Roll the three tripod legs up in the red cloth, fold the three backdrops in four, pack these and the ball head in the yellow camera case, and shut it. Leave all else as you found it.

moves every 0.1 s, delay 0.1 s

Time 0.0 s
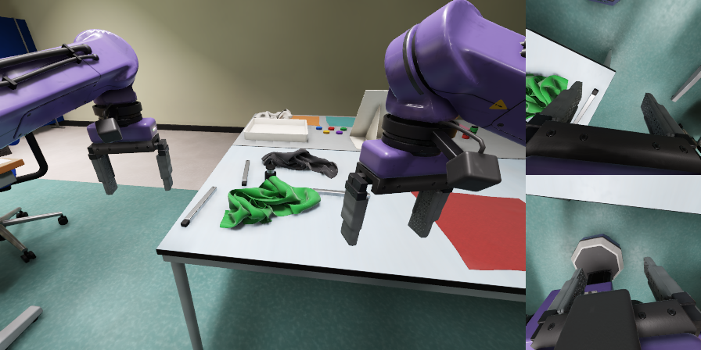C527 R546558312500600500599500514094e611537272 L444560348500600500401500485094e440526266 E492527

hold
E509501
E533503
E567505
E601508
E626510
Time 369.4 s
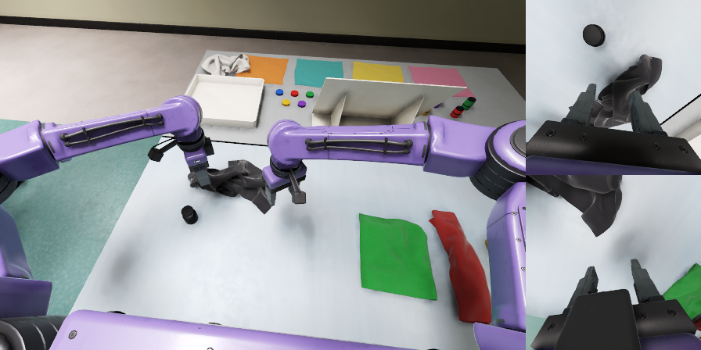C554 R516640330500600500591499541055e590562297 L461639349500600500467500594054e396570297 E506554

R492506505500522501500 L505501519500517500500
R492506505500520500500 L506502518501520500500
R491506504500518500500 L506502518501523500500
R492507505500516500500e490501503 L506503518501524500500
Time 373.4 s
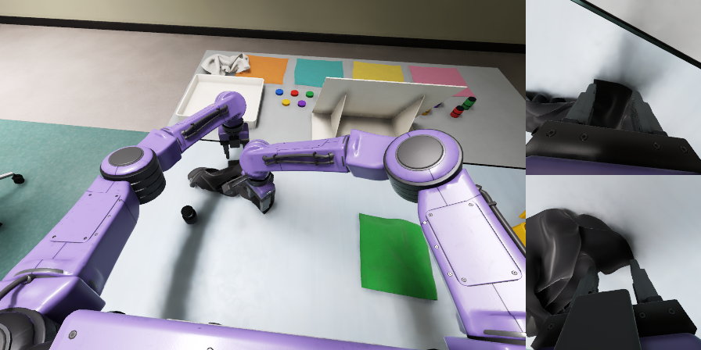C554 R500666341500600500561500421052e564571302 L481663386500600500599500511054e444590313 E506554

R500511500 L500518500
R500509500 L500514500
L500509501
hold
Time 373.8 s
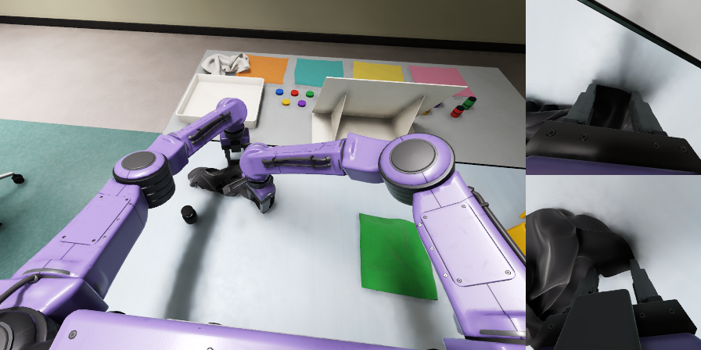C554 R500669341500600499561500421052e563573303 L481669387500600499599500513054e448593312 E506554

hold
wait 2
R500501500
R500502500 L500502499
R500503500 L500503499
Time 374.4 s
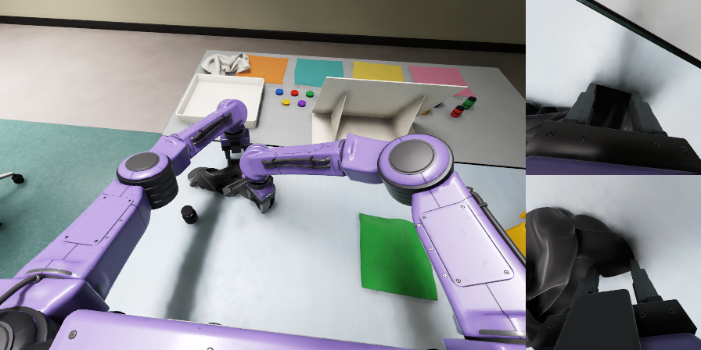C554 R500670341500600500561500421052e562573303 L481670387500600500599500513054e450593312 E506554

R500503500 L500504499
R500504500 L500504500
R500504500 L500504500500500500497
L500505500500500500508
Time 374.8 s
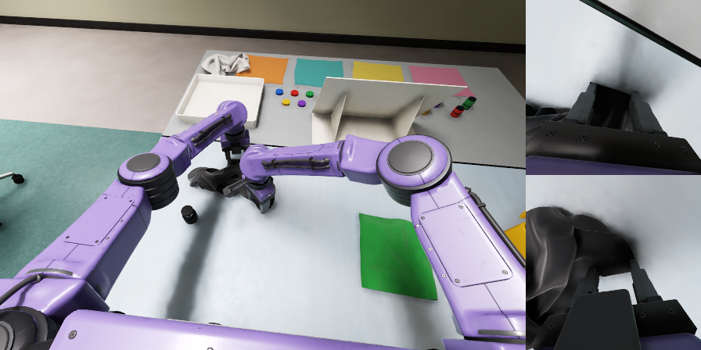C554 R500670341500600500561500421052e562574303 L481671387500600500599500512053e450594312 E506554

R500503500
R500503500500500500494 L500505501500500500495
L501504501
hold
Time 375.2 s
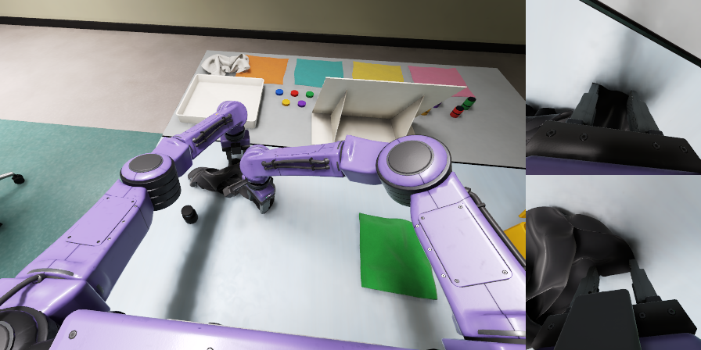C554 R500671341500600500561501421050e562574303 L481671387500600500599500513046e451594312 E506554

R500503501499500500500
hold
R500504500
hold
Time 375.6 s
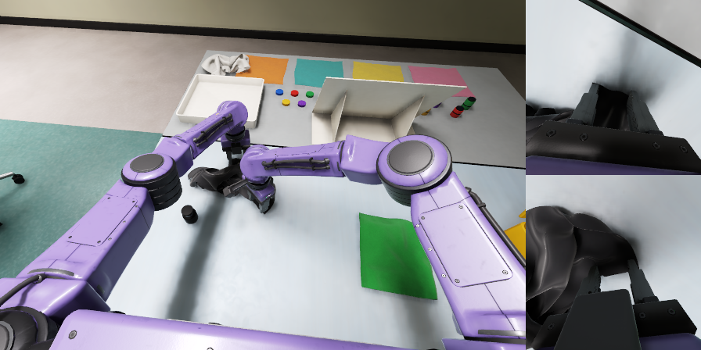C554 R500671341499600501561501421046e562574303 L481671387500600500599500512047e452594312 E506554

hold
R500503500
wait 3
R500504501499500500495 L500503500500500500494
L501504500
R500504501499500500497
R500503501
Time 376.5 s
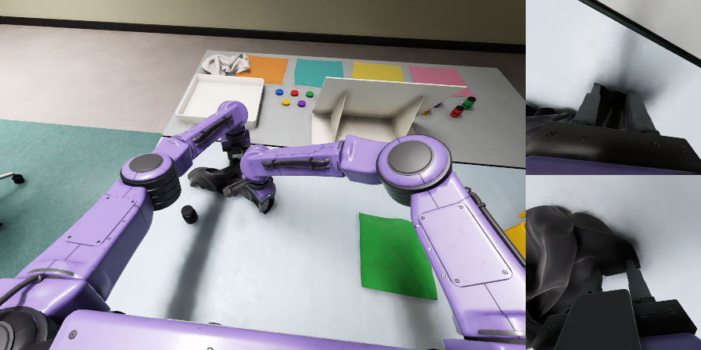C554 R500671342499600500561501421038e562574303 L481671387500600500599500512041e451594312 E506554

R500503500499500499497 L501504500500500500494
R500503501
R500504501
L501504501
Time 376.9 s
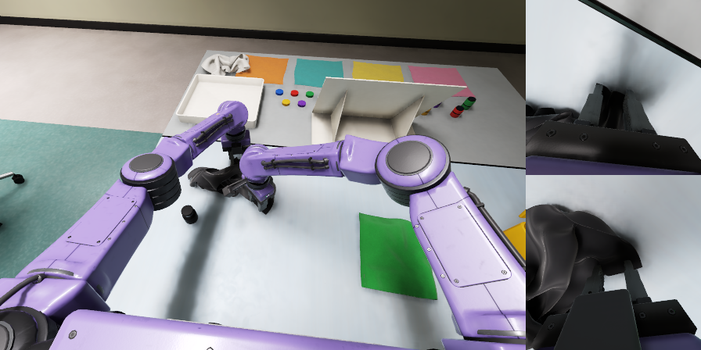C554 R500670342499600500561501421035e562574303 L481671387500600500599500512035e451594312 E506554

R500503500
hold
R500503501499500500494 L501504500500500499495
R499504501
